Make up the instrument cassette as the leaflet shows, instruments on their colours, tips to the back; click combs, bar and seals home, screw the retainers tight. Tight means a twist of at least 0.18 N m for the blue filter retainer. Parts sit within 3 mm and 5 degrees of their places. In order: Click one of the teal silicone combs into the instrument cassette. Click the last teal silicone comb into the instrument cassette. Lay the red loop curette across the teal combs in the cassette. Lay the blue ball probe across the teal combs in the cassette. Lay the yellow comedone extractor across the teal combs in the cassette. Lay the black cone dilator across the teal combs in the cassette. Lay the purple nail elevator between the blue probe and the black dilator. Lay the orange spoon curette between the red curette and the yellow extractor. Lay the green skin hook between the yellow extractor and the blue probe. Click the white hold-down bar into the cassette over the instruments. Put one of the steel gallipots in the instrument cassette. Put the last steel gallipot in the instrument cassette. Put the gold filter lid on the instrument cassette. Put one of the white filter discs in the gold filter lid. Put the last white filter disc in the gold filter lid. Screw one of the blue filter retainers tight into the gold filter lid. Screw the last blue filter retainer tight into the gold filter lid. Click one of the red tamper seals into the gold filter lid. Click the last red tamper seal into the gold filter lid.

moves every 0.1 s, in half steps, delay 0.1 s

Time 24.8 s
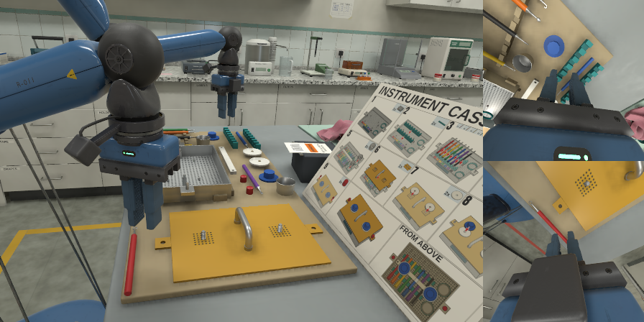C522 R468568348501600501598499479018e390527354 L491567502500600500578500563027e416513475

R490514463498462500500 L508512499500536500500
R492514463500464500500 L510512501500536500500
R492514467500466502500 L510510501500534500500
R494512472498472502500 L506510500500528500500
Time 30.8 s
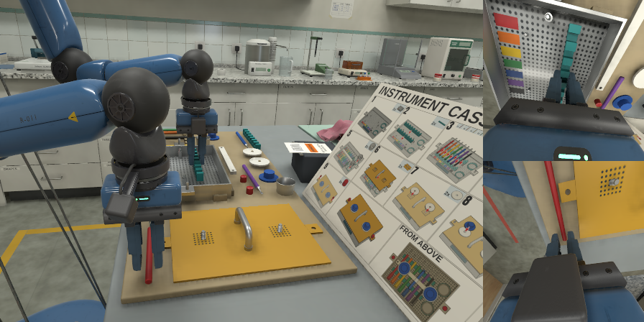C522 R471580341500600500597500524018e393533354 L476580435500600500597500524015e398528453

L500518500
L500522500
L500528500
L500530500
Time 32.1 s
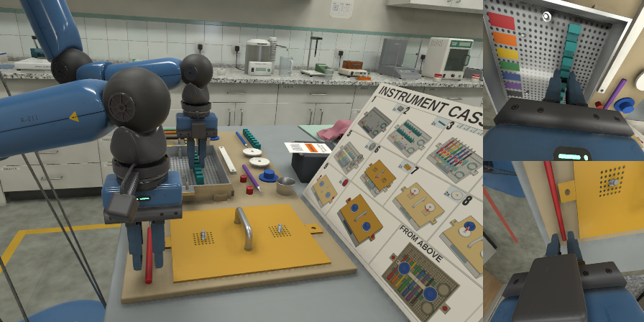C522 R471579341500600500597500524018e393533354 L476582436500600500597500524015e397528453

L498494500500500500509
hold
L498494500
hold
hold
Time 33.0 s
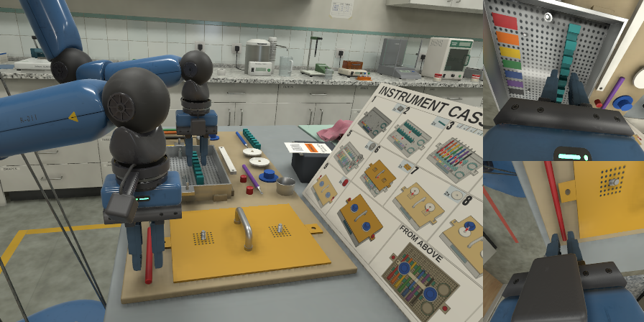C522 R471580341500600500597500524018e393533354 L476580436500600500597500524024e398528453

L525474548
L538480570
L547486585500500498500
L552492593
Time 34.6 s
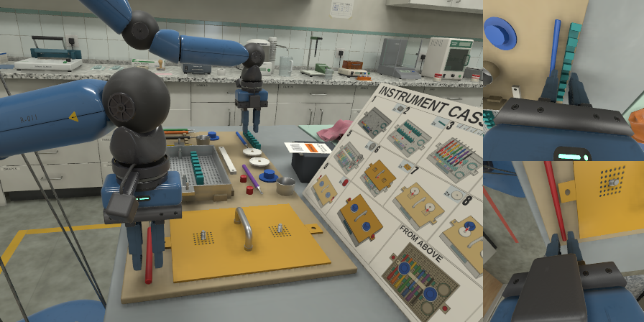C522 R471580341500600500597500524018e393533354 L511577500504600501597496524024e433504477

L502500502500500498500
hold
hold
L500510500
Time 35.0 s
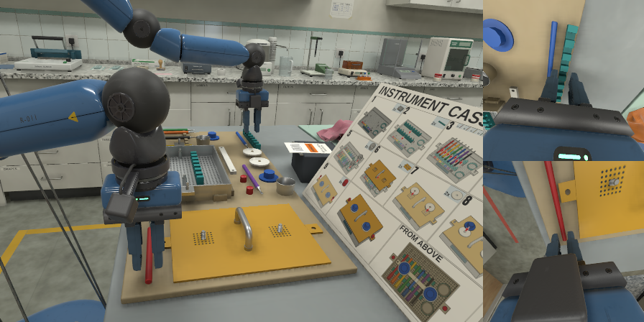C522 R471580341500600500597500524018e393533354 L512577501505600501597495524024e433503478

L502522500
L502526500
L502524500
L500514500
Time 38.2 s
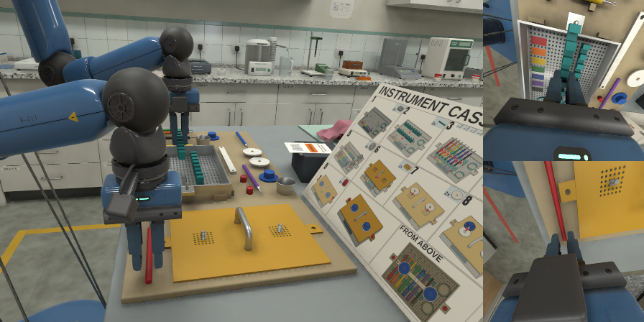C522 R471580341500600500597500524018e393533354 L463569438501600501597499524015e388531455

L476530468
L485522481
L493510490
L496504496
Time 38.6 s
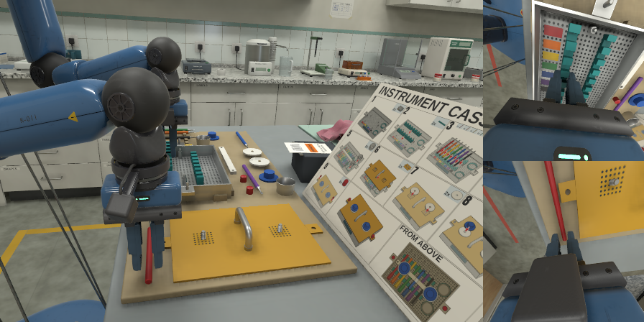C522 R471580341500600500597500524018e393533354 L458574431500600501597499524015e384532454

hold
hold
hold
R500510500 L500516502500502502500
R498520502 L500532502
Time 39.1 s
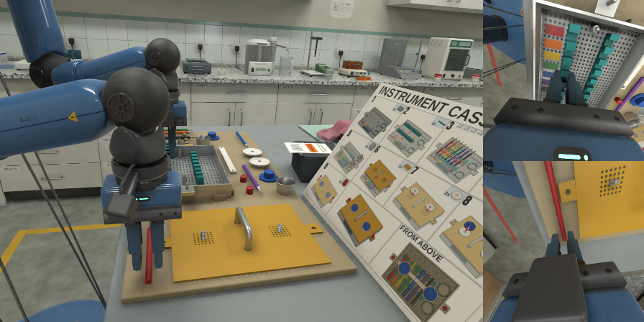C522 R471580341500600500597500524018e393533354 L458575431500600500597499524015e383532454

R498526502 L500532502
R500526500 L500522500
R500514500 L500518500
L500518500
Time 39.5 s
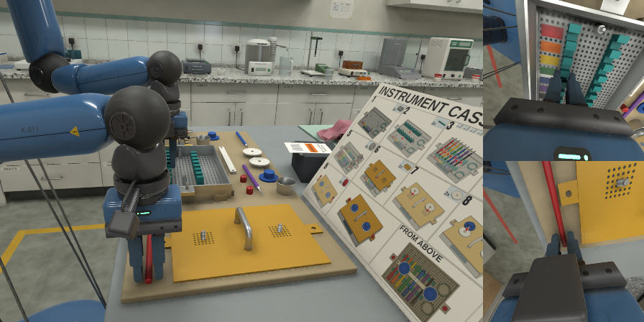C522 R471585341500600500597500524018e392533354 L458581431500600500597500524015e383532455

R500500500 L500522500
L500528500
L500528500
L500526500
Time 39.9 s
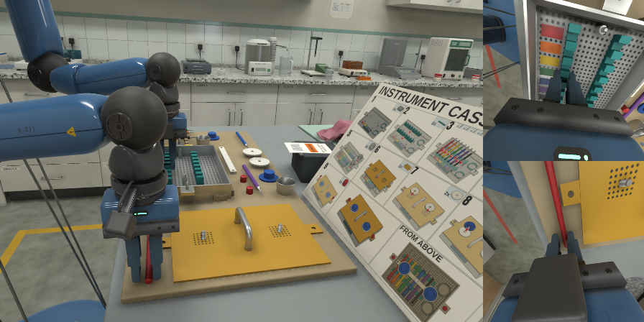C522 R470585341501600500597499524018e392533354 L458582431501600500597499524015e383532455

L500516500
L500506500
L500498500
L500494500
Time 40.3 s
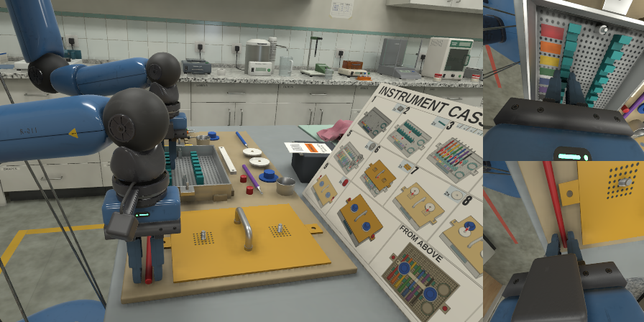C522 R471585341500600500597500524018e392533354 L458582431500600500597500524015e382532455

L500492500
hold
L500492498500500500500
hold
R498500500500500500482 L500494500500500500510
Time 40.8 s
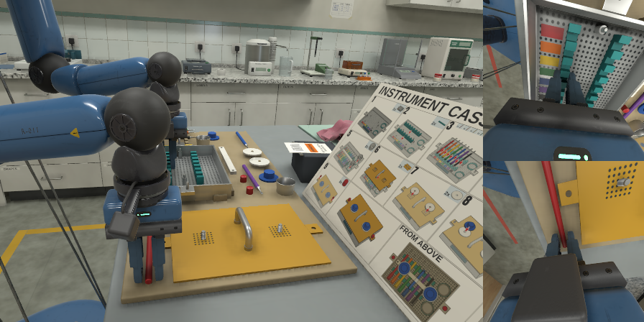C522 R471585341500600500597500524018e392533354 L458582431500600500597500524015e382532455

L500494500500500500509
hold
hold
hold
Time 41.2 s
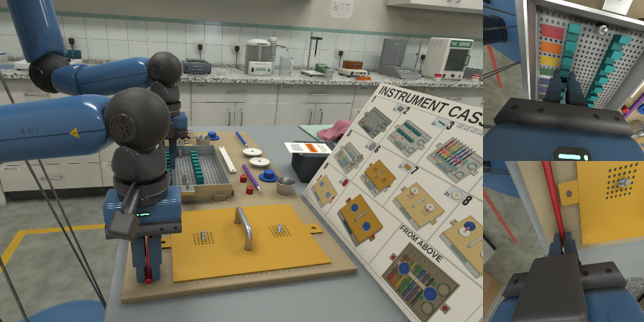C522 R471585341500600500597500524009e392533354 L458581431499600500597501524018e383532455

hold
R500498500 L498500500
R500492500 L500492500
R500482504 L502484504500500500494
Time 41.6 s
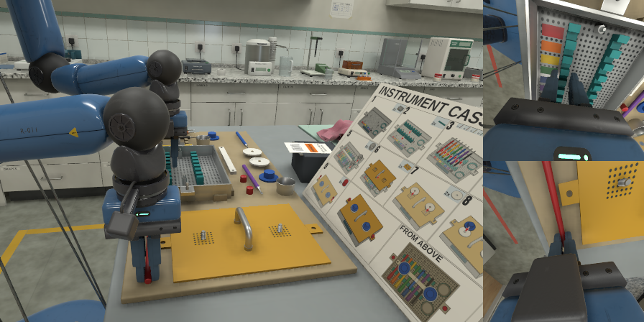C522 R471585341500600500597500524009e392533354 L458580431500600500597500524024e383532455

R497470518500506500500 L515480523
R492460536500516500500 L529480546
R486458557500524502500 L544484565
R483464573502530502500 L553488579
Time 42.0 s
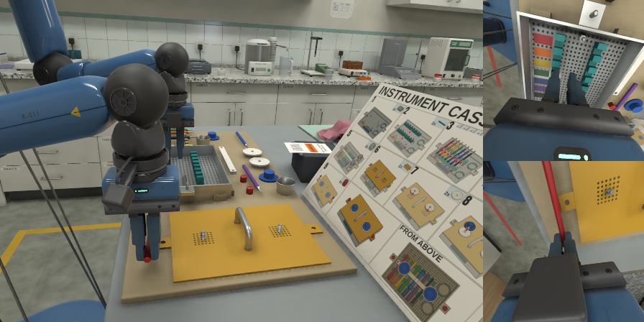C522 R470578347500600500599500516009e391533354 L463576438500600500597500524018e385532455

R483478581502534500500 L557490586
R483492585502536500500 L559490588
R481498587502538500500 L559494586
R479500587502538500500 L559498586
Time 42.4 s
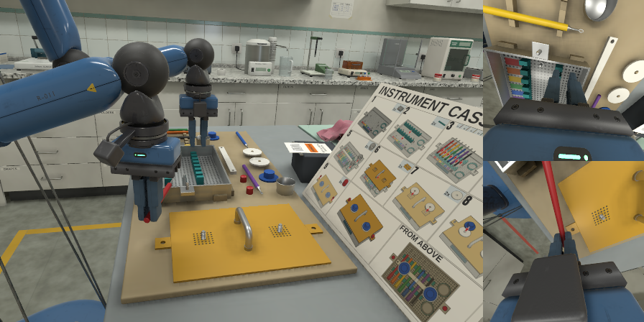C522 R466574365500600500599500490009e389533353 L476574457499600499597501524018e395529458

R481500587502538500500 L559500586
R481500587502538502500 L559502588
R481500587502536502500 L559504588
R480502589502536500500 L559504588
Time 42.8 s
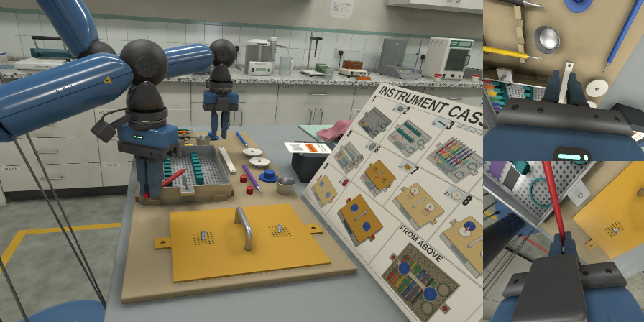C522 R461574384500600500592500462009e390533352 L488575476499600499597501524018e408524464

R482502589502538500500 L555506584
R483500587502538500500 L551508577
R481502587502538500500 L544512563
R480502589502538500500 L533516548
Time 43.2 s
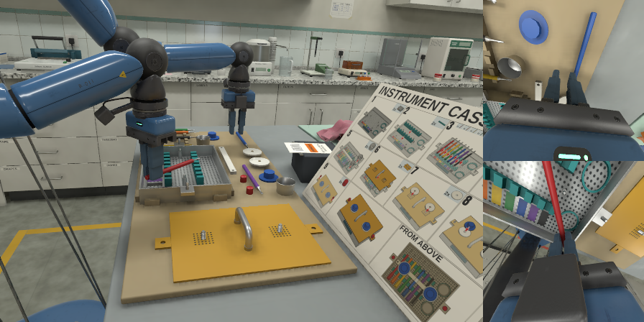C522 R457574403500600500578499437009e395533355 L500577494499600499597501524018e422515473

R480502589502538502500 L522514531
R481502587502538502500 L513508519
R481502587502538500500
R481500587502536500500
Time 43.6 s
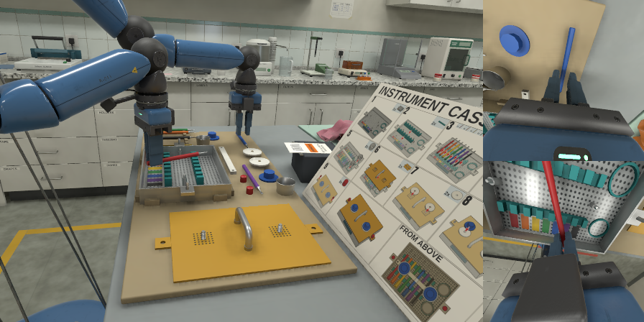C522 R453575422500600500557500418009e401533362 L505579500499600500597501524018e429507477

R481500585502536500500
R483502579500534500500 L500500500
R486504565500528500500
R489504551502522500500
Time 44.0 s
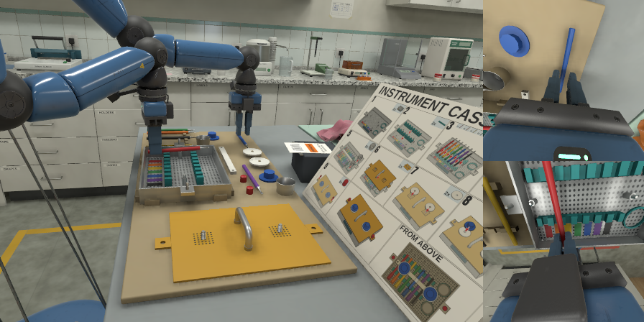C522 R449575440500600499534499406009e406530372 L505579500500600500597500524018e429507477

R492504536502514500500
R495502520502508500500
R498500508
hold
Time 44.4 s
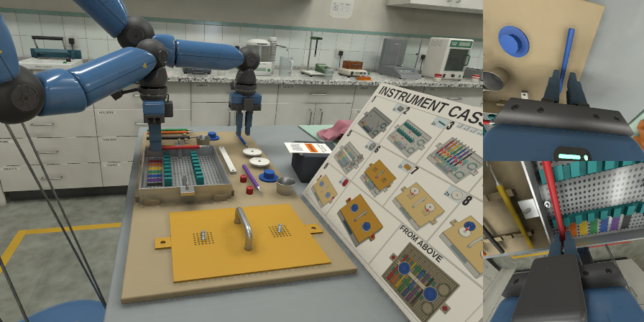C522 R448576446500600500524500403009e408529378 L505579500500600500597500524018e429507477

R500500500500500500500
R500500500
R500500500 L500502500
R500510500 L498510500
R502520498500502500500 L498518498
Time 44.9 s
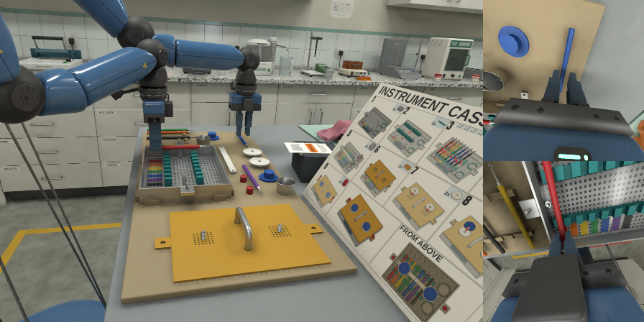C522 R448576447500600500524500403009e408529378 L505580500500600500597500524018e429507477

R502522498 L498524498
R500516500 L500524500
R500514500 L500514500
R500510500
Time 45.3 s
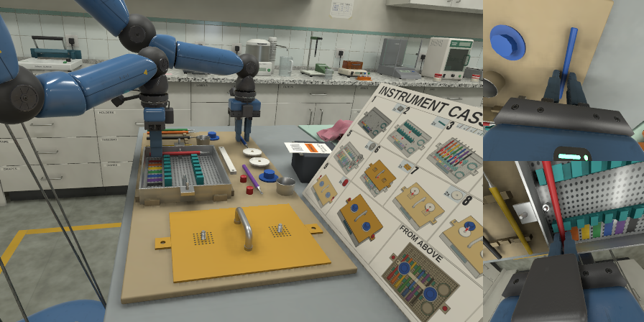C522 R448581447500600500523500403009e408529378 L504585500499600500597501524018e430506478

R500504500
hold
R498500500500500500510 L500500500500498498482
R498500500500500500505
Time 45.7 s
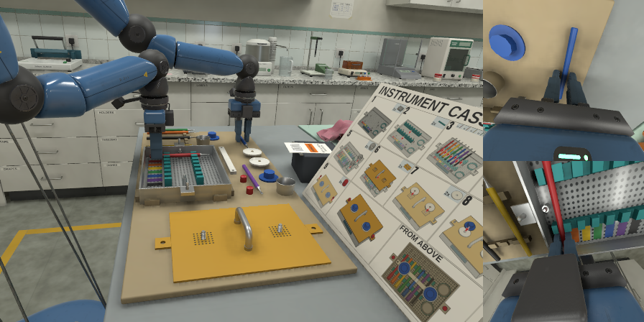C522 R448582447500600500523500403009e408529378 L504585500500600500597500524018e430506478

L500500500500500500500
R500500500 L500498500
hold
hold
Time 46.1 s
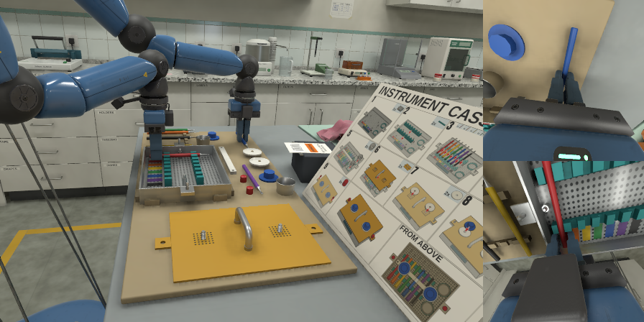C522 R448582447500600500523500403015e408529377 L504585500500600500597500524009e430507478

R500496500 L500498500
R500478498 L500492500
R504464496500502500504 L500482498500498500500
R523470481500510500500 L493470486500492500500
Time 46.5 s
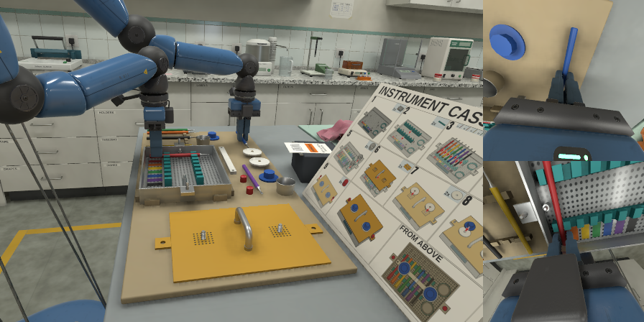C522 R448579446500600500523500403014e408529378 L505584500500600500597500524009e430507477

R546482465500520500500 L484460471500482500500
R565488450500528500500 L477460456500474500500
R578490441500534500500 L473466444500468502500
R584492435498536500500 L472478440500464502500
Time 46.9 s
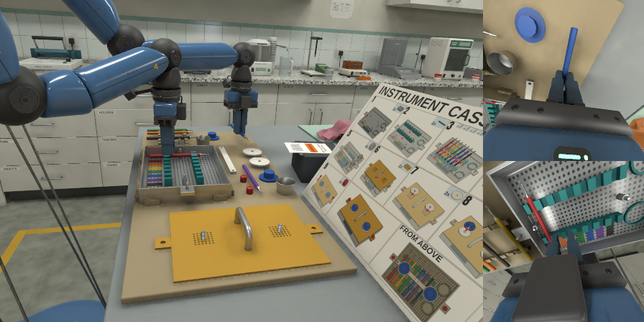C522 R459575438500600501506501400018e410529376 L501576493501600500592499539009e424513474

R586492435498538500500 L470490440500464502500
R588494435500538500500 L470494442498464502500
R586496435500538498500 L470492442498464500500
R586496435498538498500 L470492440500464500500
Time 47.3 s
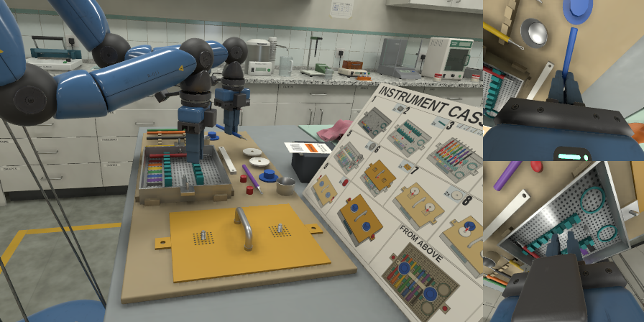C522 R478573424499600501478501403018e417528374 L495573480500600500578500563009e417519467

R586496435498538500500 L470492440500464500500
R586498433500538500500 L470492440500464502500
R586500435500538498500 L472492442498464502500
R584502437498536498500 L472492442498464500500
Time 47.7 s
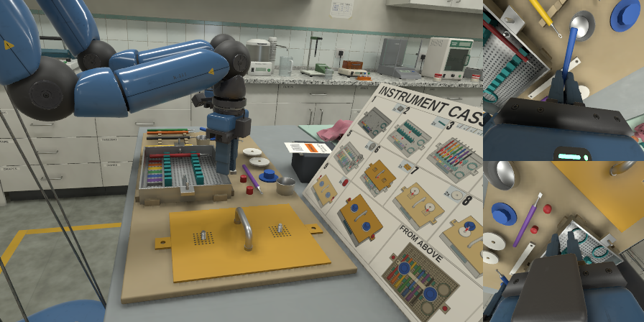C522 R498573409499600501450500413018e426525372 L488571467500600500558500582009e410523462

R580502441498534500500 L470494442500464500500
R565502452500528498500 L470496442500464500500
R550502463500522498500 L470498442500462500500
R534502474500514498500 L470502440500462500500
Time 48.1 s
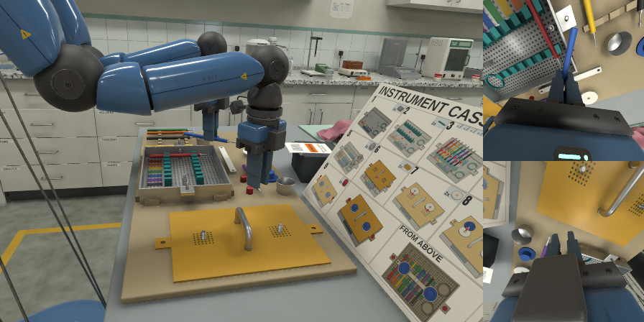C522 R514574397500600500431500428018e438520370 L482570454500600500533499595009e403526458

R521502483500508500500 L470508440498464500500
R508502495500504500500 L470510442498464502500
L471510444498464502500
L471512444500466500500
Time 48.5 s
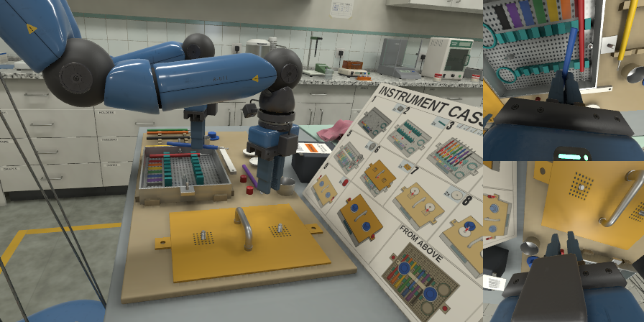C522 R518574394499600500427500432018e442518369 L475572441500600500505500600009e398528454

R500498500 L473512448500468500500
L477512456500472500500
L482512465498478500500
L488512475498486500500
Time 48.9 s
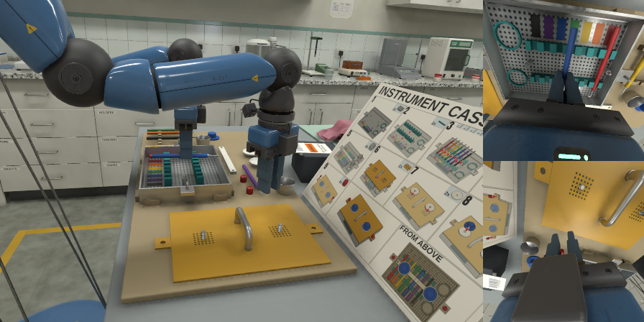C522 R518574394500600500427500432018e442518369 L469575430500600501482499598009e394529452

L493512486500492500500
L498508494500496500500
L500502500
hold
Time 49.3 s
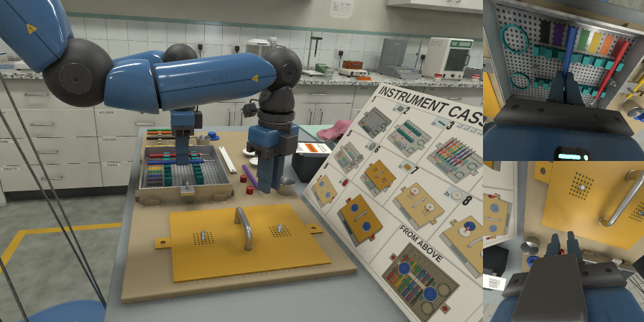C522 R518574394500600500427500432018e442518369 L468577428500600500476500597009e393530451

hold
L500506500
L500514502
L500518502
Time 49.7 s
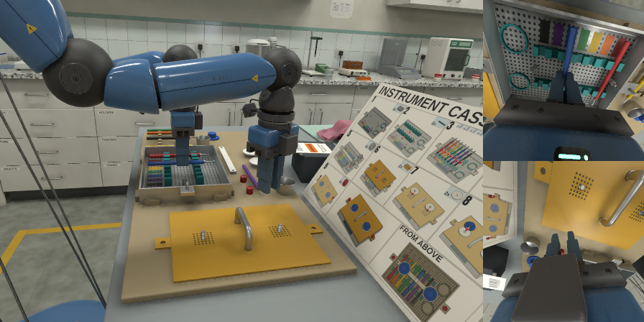C522 R518574394500600500427500432018e442518369 L468578428500600500476500597009e393530451

L500516500
L500514500
L500510500500500500510
L500506500500500500505
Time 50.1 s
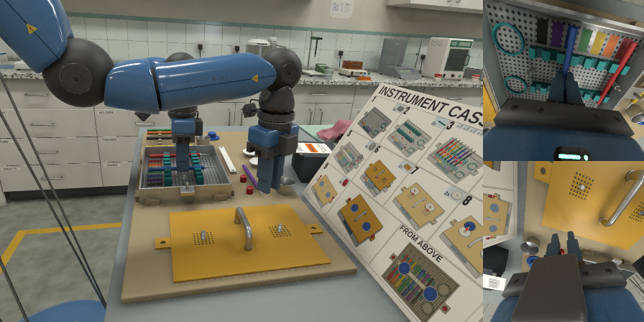C522 R518574394500600500427500432018e442518369 L468581428500600500476500597009e392530452

hold
hold
hold
hold
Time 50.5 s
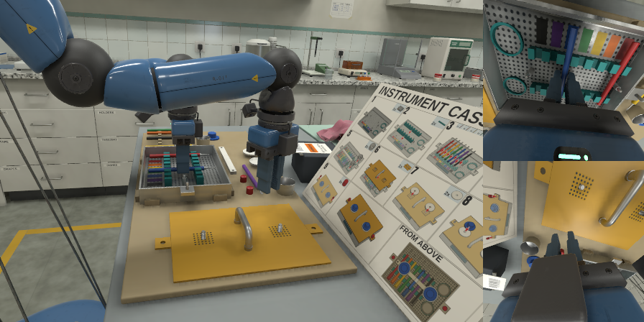C522 R518574394500600500427500432018e442518369 L468582428500600500476500597014e392530452

L500496500
L500486500
L498476504500500500504
L490474525
L483478551
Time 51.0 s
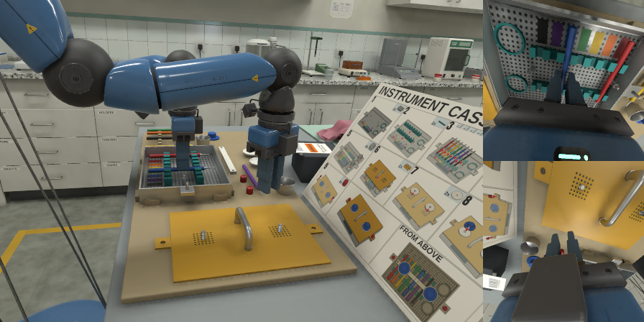C522 R518574394500600500427500432018e442518369 L468579428500600500476500597014e392530452

L476478571
L471474584
L470472590
L470474592
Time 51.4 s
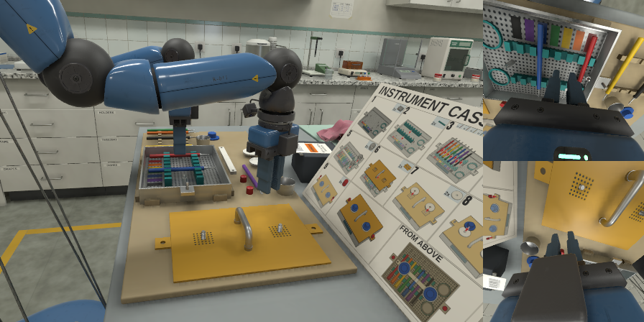C522 R518574394500600500427500432018e442518369 L463574443500600500476500597018e386531456

L470484592
L471496586
L478512569
L485522549
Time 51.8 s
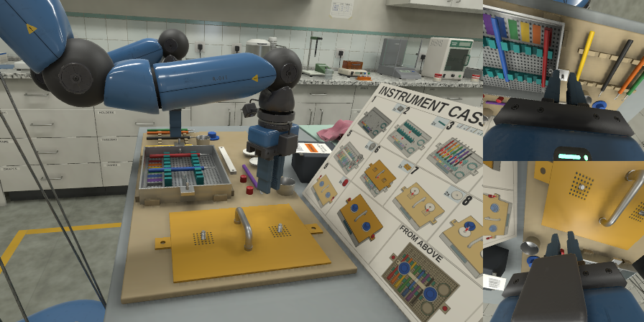C522 R518574394500600500427500432018e442518369 L457570463500600499476501597018e380532459

L490522527
L495514514
L500508506
L500502502
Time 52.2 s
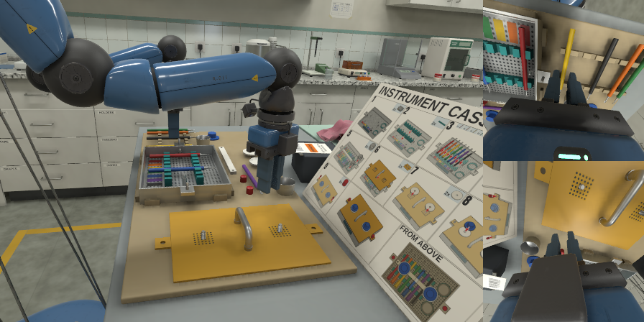C522 R518574394500600500427500432018e442518369 L455574470500600500477500597018e377533460

hold
hold
L498520500
L498540498
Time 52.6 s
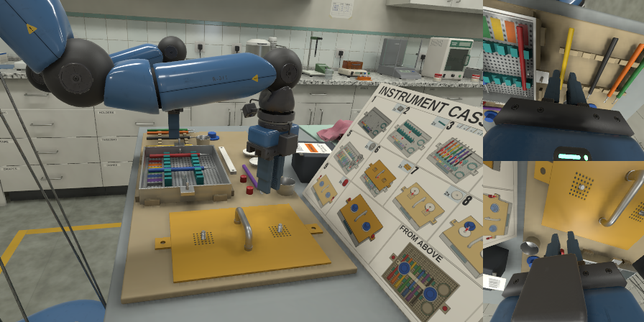C522 R518574394500600500427500432018e442518369 L455575470500600500476500597018e377533460

L500540498
L500528500
L500514500
hold
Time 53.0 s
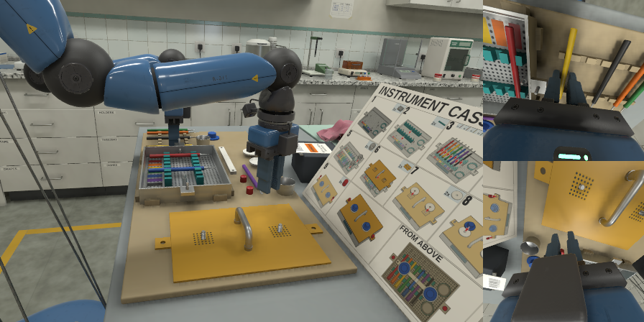C522 R518574394500600500427500432018e442518369 L455583470500600500476500597018e376533460

hold
L500500500500498498482
hold
L498500500500500500500
hold
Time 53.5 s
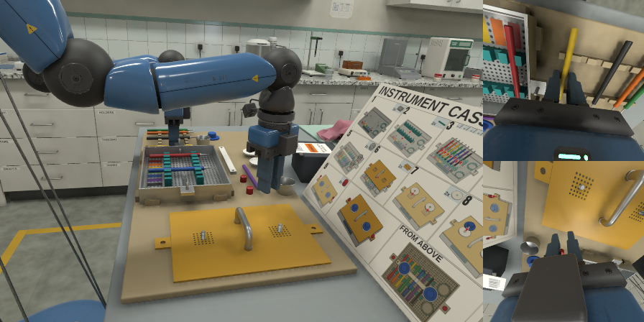C522 R518574394500600500427500432018e442518369 L455583470500600500476500597015e376533460

hold
L500498500
L500496500
L500486500
L500474500
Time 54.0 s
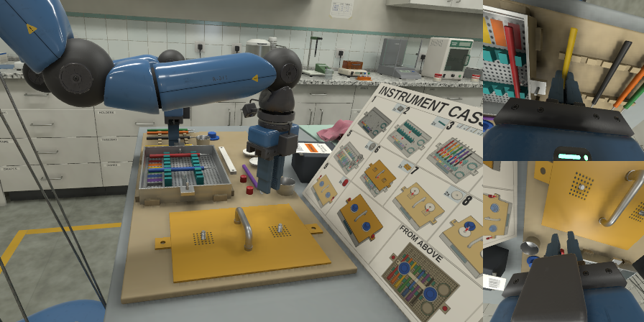C522 R518574394500600500427500432018e442518369 L455583470500600500476500597009e376533460

L500470500
L500468498
L505462486
L512458469
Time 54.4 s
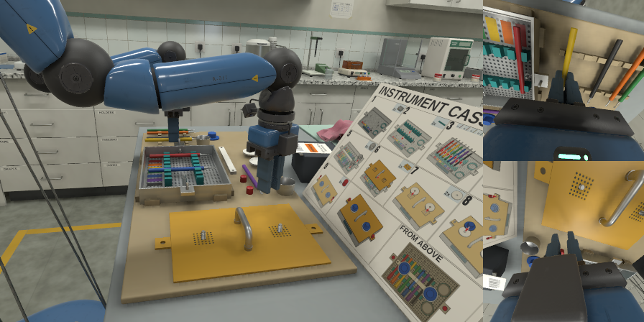C522 R518574394500600500427500432018e442518369 L455577470500600500476500597009e376533460

L522470441
L529486420
L532508412
L529524414
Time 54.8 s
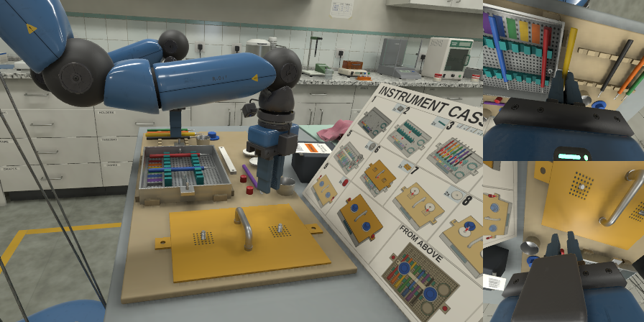C522 R518574394500600500427500432018e442518369 L459570458500600501476499597009e382532459

L525526427
L520522443
L514516463
L507510478
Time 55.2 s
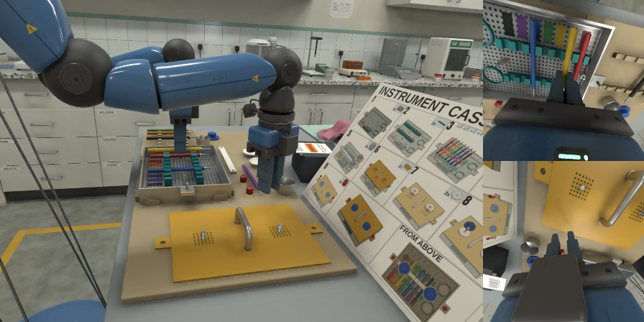C522 R518574394500600500427500432018e442518369 L465575442500600501476499597009e387531456

L503504490
hold
hold
L500506500
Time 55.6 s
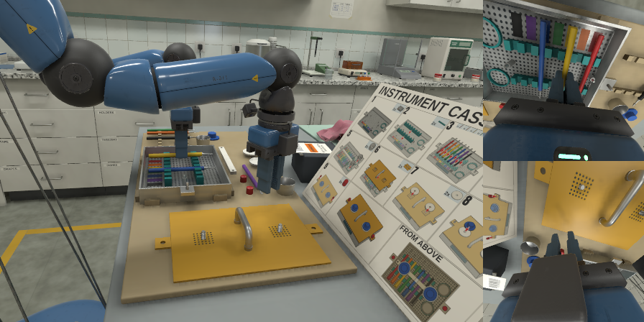C522 R518574394500600500427500432018e442518369 L466577439500600500476500597009e388531455

L500514500
L500516500
L500516500
L500514500
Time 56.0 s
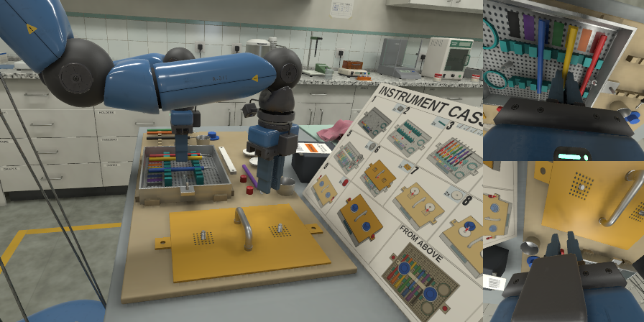C522 R518574394500600500427500432018e442518369 L466580439500600500476500597009e388531455

L498510500500502500510
L498506500500500500505
hold
hold
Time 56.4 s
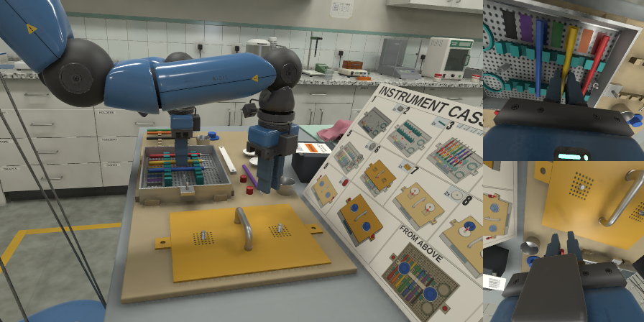C522 R518574394500600500427500432018e442518369 L465582439500600500476500597019e388531455

hold
hold
L500498500
L500486500
L498474504500500500504
